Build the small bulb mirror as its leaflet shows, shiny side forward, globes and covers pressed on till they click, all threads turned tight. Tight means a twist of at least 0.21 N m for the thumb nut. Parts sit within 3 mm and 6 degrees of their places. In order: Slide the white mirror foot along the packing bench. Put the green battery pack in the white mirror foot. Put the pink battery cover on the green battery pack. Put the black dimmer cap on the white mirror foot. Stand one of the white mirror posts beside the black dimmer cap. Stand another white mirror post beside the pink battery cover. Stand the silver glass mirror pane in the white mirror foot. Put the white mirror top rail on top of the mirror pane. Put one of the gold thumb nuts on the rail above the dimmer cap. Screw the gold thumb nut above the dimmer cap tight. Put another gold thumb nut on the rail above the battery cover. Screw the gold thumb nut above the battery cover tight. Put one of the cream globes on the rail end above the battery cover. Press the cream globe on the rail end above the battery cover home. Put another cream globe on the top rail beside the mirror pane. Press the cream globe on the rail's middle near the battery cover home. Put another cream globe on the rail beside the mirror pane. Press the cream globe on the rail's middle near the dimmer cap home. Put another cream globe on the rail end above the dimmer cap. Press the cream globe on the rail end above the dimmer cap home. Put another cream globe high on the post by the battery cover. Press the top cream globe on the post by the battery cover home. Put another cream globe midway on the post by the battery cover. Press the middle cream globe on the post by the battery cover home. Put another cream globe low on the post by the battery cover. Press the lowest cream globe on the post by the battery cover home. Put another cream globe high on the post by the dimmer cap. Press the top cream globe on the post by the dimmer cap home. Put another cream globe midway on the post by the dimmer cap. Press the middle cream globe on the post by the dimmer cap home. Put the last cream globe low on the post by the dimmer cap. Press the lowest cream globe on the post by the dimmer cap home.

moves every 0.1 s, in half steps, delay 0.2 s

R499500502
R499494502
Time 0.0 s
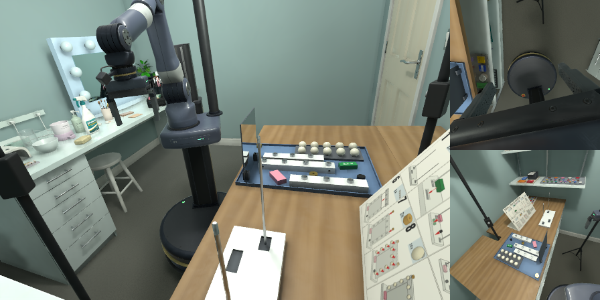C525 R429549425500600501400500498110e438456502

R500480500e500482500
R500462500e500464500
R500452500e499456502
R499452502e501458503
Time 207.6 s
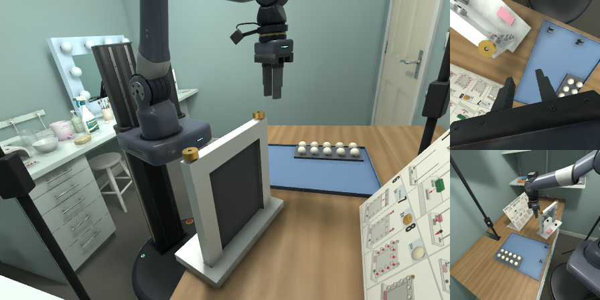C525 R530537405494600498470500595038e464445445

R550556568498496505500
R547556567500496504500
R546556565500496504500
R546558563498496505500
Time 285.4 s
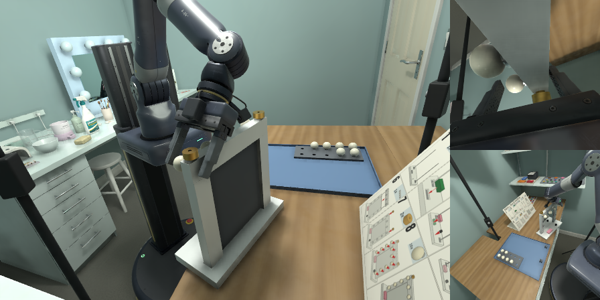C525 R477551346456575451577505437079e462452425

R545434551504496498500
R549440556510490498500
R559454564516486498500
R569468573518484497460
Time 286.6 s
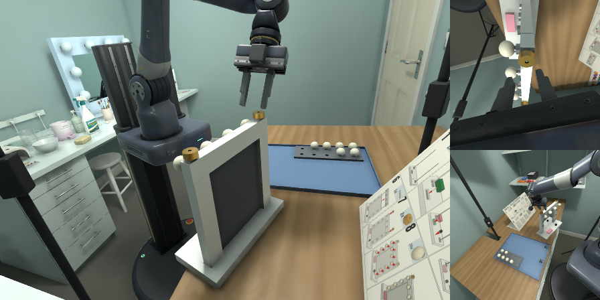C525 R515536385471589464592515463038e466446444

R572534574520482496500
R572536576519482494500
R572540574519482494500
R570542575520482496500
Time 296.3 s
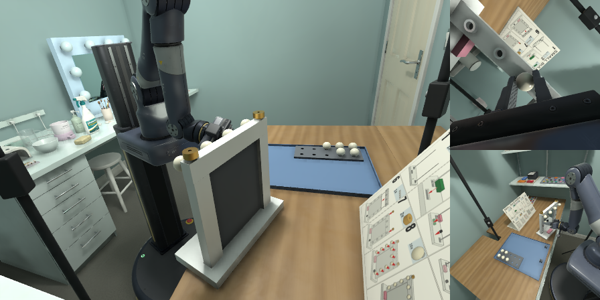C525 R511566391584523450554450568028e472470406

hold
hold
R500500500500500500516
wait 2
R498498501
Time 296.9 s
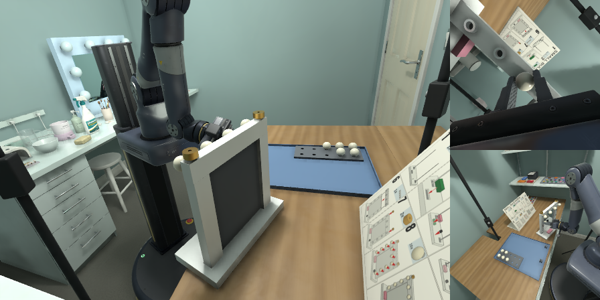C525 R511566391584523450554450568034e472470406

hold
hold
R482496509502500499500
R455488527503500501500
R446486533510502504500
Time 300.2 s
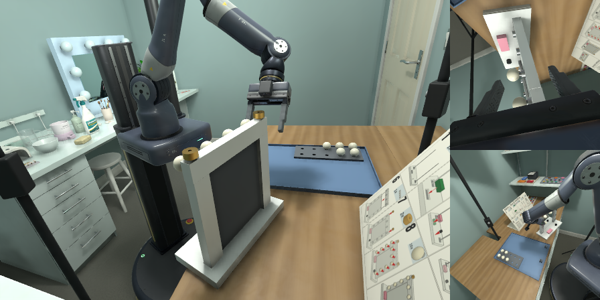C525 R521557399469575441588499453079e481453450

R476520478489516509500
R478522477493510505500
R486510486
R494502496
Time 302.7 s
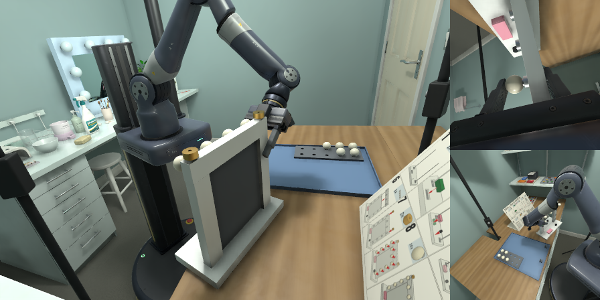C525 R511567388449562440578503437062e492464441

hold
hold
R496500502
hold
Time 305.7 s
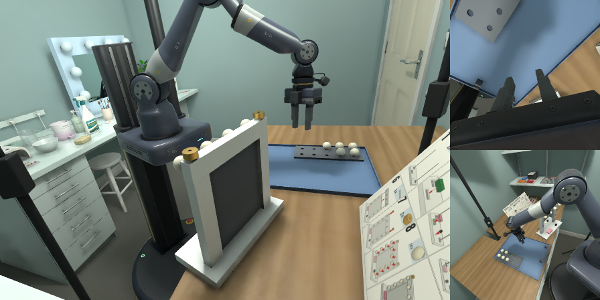C525 R559575437496599489559493420039e495464454

R561546553522510469500
R557546548522510469500
R556550546522510469500
R554550543522510469500
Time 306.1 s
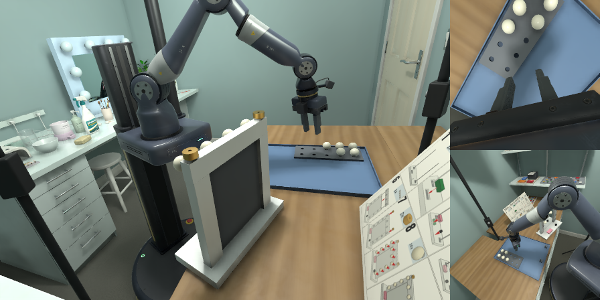C525 R573585449518598505551495414039e500469454

R549550536521508472500
R538544525517508478500
R521528513509506485500
R505510502
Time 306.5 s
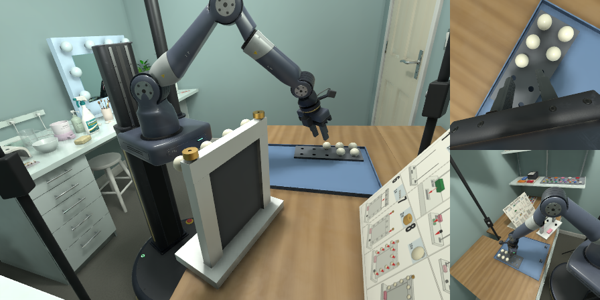C525 R585595459539590518545499411039e507478455

R497500499501500497500
R497500499
hold
hold
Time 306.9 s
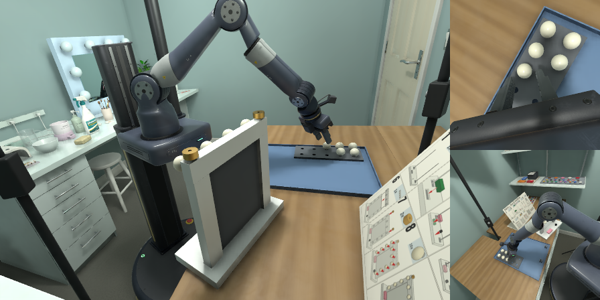C525 R588599461545587521542500409039e509481454

hold
R509516505
R517534510500498500500
R520538511
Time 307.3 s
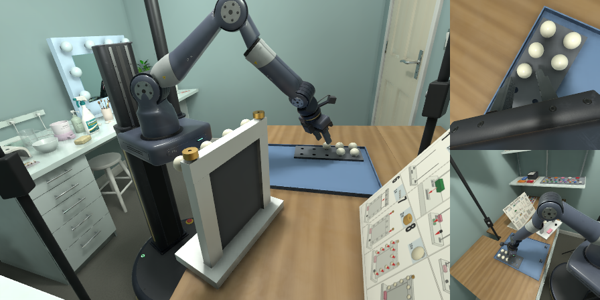C525 R588600461545587521542500409039e510481454

R516530508
R509518505
hold
hold
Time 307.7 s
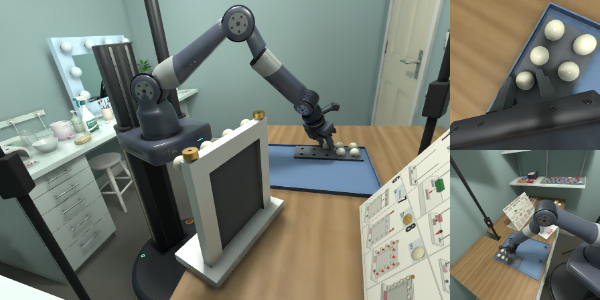C525 R593608463544587522543500410039e514489455

R497498499500500500462
R497498499
hold
hold
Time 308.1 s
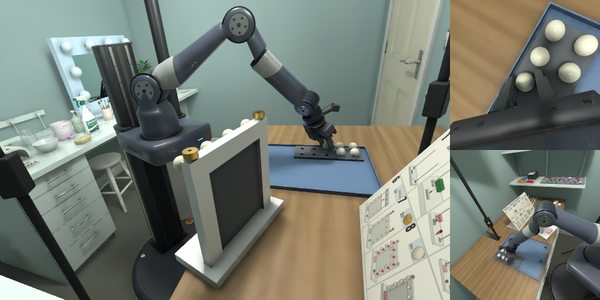C525 R593608463544587522543500410030e514490455

hold
hold
R497466499
R497436499499500498500
R496428500497498497500
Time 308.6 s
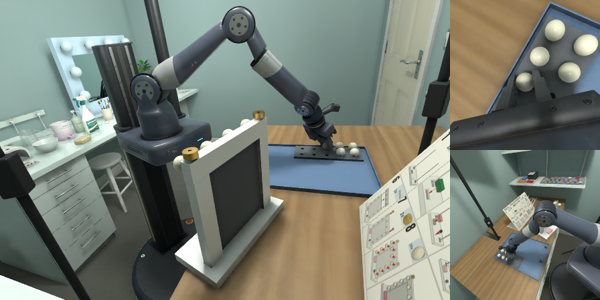C525 R593607463544587522543500410028e514490455

R493434499492494497500
R485448491484488493500
R473462483476482488500
R465472478469480489500
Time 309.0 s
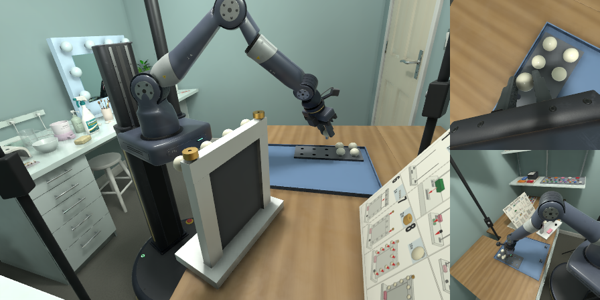C525 R592593463546587519546495411028e509480456

R458478476468480491500
R455482475469478493500
R454486473471478492500
R454488471471478492500
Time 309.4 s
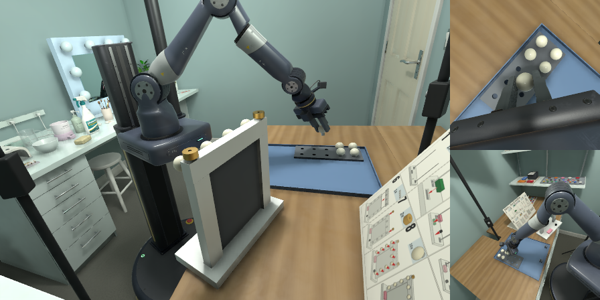C525 R584587458551586508558473423028e503471457

R452490472470478495500
R451492470470476495500
R451494470472476496500
R450494469472476496500
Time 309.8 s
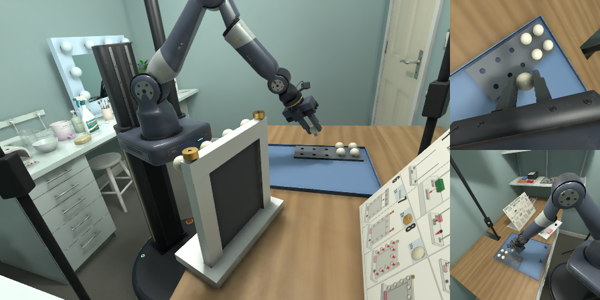C525 R575585452555584498568454443028e497465457

R450494469472476494500
R448496467471476497500
R448496467472476496500
R446498468472476496500
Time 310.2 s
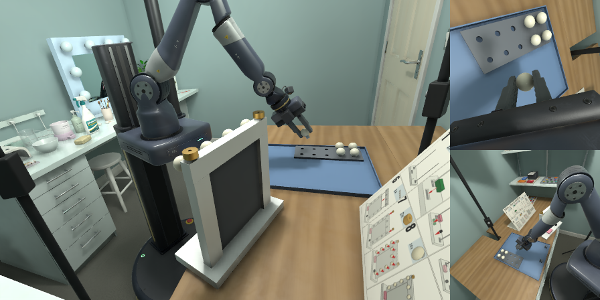C525 R565584445559580491575442468028e492461456

R446496468472476496500
R445496466471476499500
R442498465471474499500
R439498462471474497500
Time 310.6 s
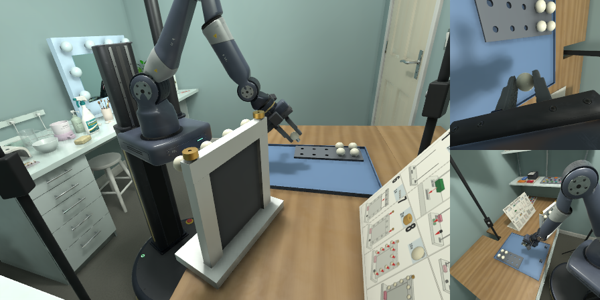C525 R553583438563576485577436495028e489458453

R436498459471476497500
R433498458473478498500
R427500454472478496500
R419502445470478495500
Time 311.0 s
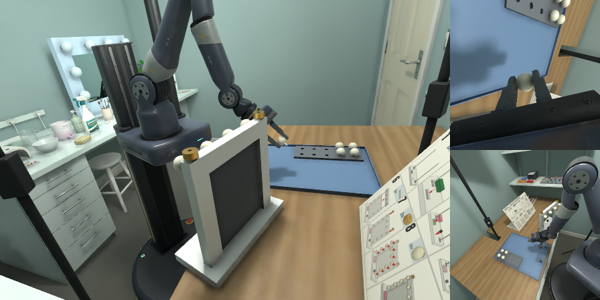C525 R540583430568571482573437524028e486457446

R415502440470480495500
R414502438471486492500
R412502434472490490500
R419502429473496487500
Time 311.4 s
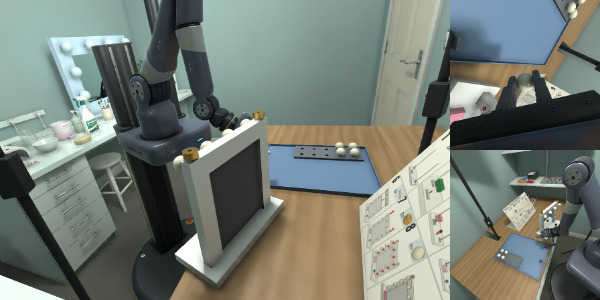C525 R523583418573564478565442549028e482460431

R430502425472500485500
R459500431472498484500
R485498441473496483500
R496498465485496489500
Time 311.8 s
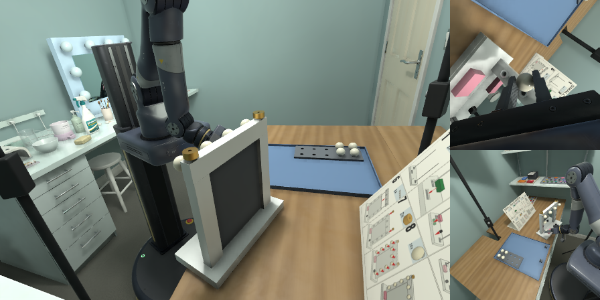C525 R507583402580551469558448563028e471469407

R499500487494498496500
hold
hold
hold
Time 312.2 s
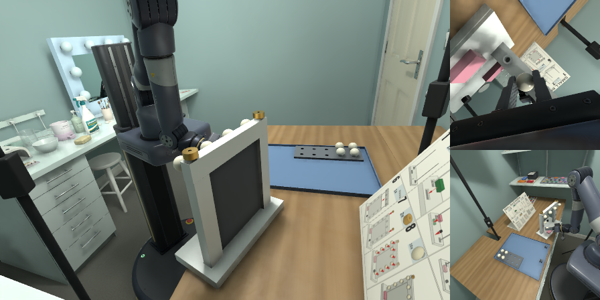C525 R506583396584542466553451569028e466476397

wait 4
R512496493499502498500
R522496485
R515496489
R505498496
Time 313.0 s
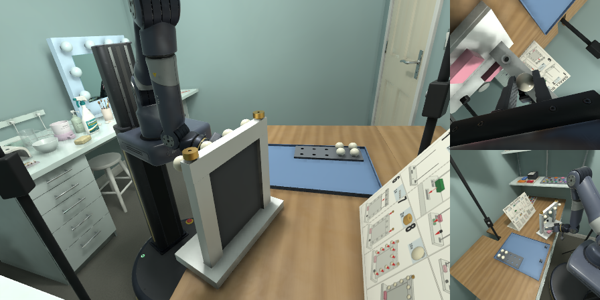C525 R508583395584542465553450569028e467476398

R505498496
R508500493
hold
hold
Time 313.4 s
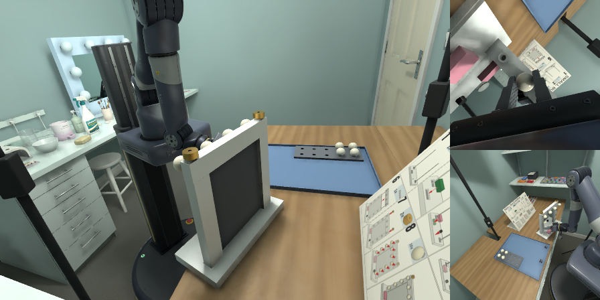C525 R510583393584542465553450569028e468475399

R503498497
R501496497
R504496498
R504500500
hold
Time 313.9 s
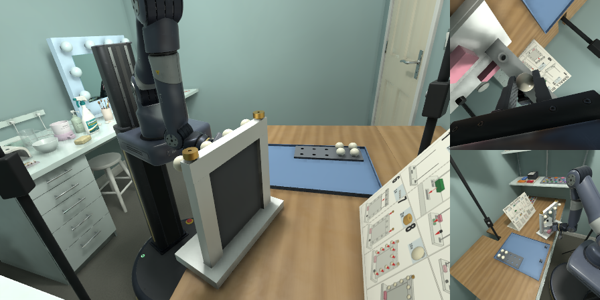C525 R510583393584542465553450569028e468475400

R504502498
R504504498500500500500
R501504497
R500502496
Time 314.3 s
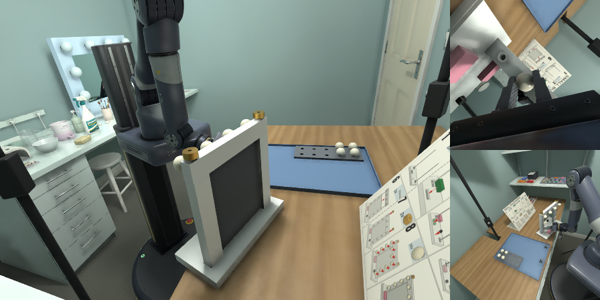C525 R510583393584542465553450568028e469475400

R498498496
R497496499
R498496501
hold
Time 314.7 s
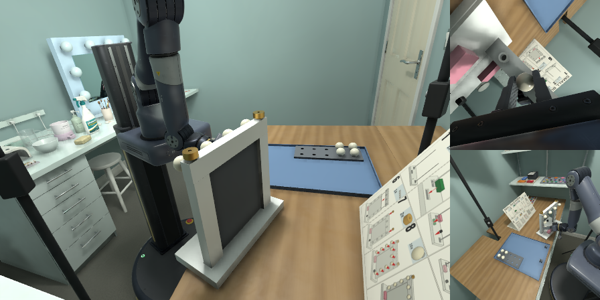C525 R510583392584542465553450568028e468475399

R501496502
hold
R500498500
hold
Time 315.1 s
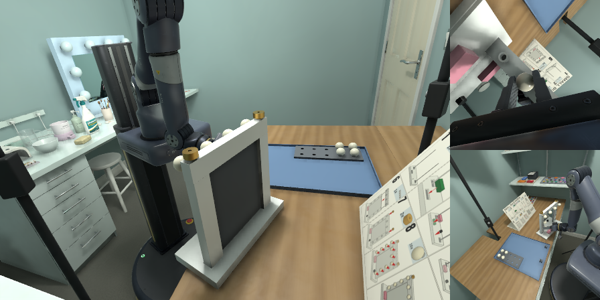C525 R510583392584542465554450568028e469475400

hold
R504498498499500498508
R506498498
R504500498500500500500
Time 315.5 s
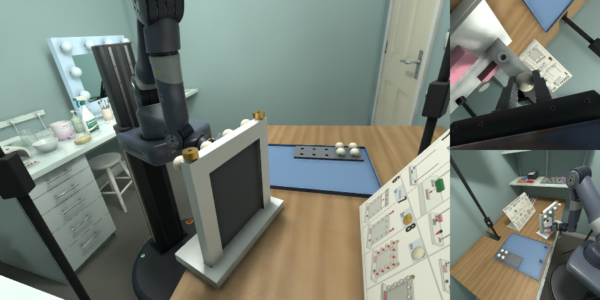C525 R510583392584542465554450568028e469475400

hold
hold
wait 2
R500500500500500500516
hold
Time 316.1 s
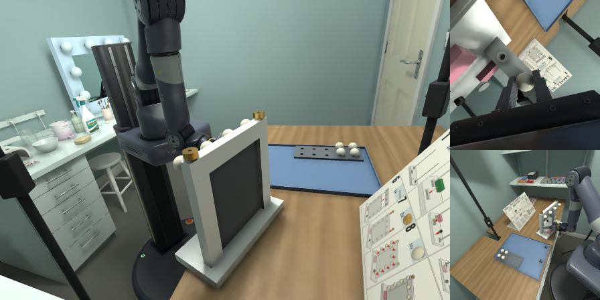C525 R511583392584542465553450568028e469475400

hold
R498498501
hold
hold
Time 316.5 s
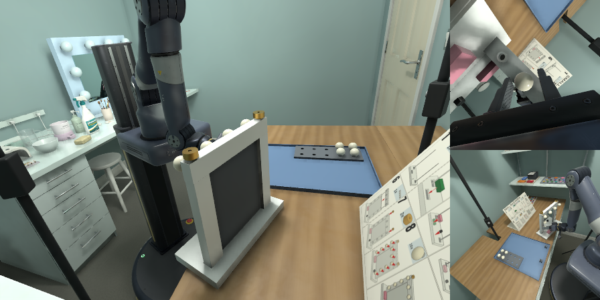C525 R511583392584542465553450568044e469475400

R484492509
R456478520501500502500
R449474523509502505500
R467482520519504514500
R492490516525504520500
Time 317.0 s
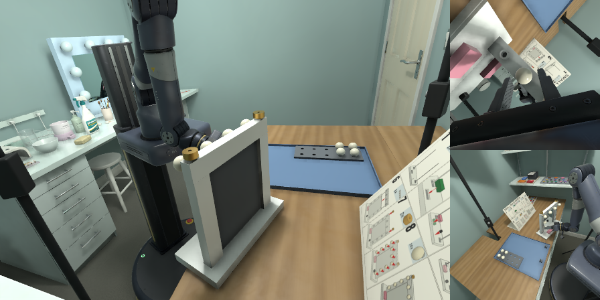C525 R506580394583543465554450567044e465473400

R507492517527506524500
R513494512524508527500
R515494511522510528500
R516494508520512527500
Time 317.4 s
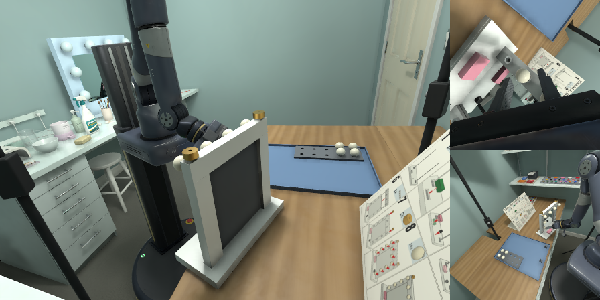C525 R504578398574561471565448556044e461459412

R518496506518516527500
R515498505513520527500
R515496505511522528500
R514496503507524527500
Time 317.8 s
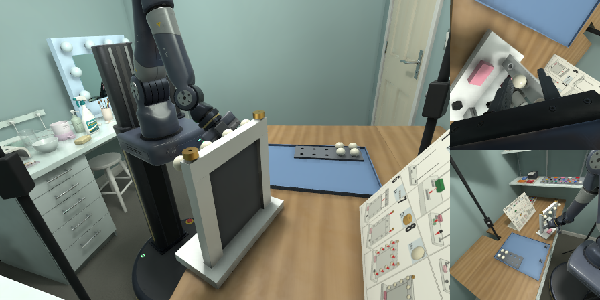C525 R508577400556578474580456541044e461449429

R513496501504524526500
R512498504504526524535
R511498500498528522500
R512496497496528521500
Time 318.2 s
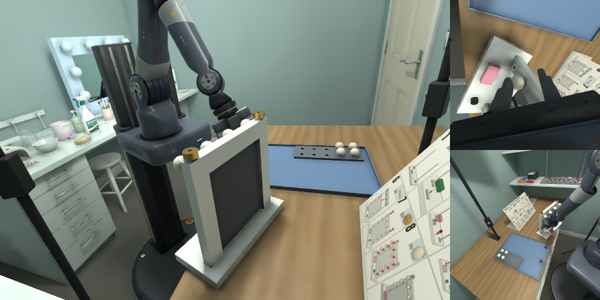C525 R512576400534589470593472523044e463447439

R512496497495530519500
R510496498492530518500
R510496498490530517500
R508496499487530516500
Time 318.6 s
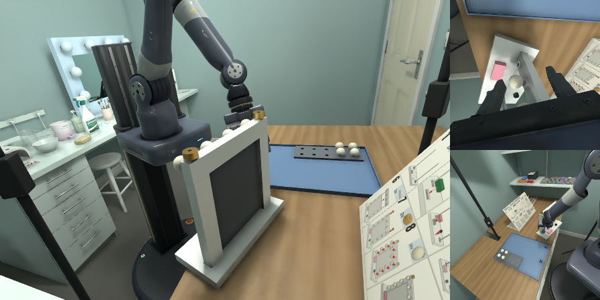C525 R514576400512591461599488502076e469448442

R507496497487528516500
R509496496485528515500
R509496496484530513500
R507496497481530512500
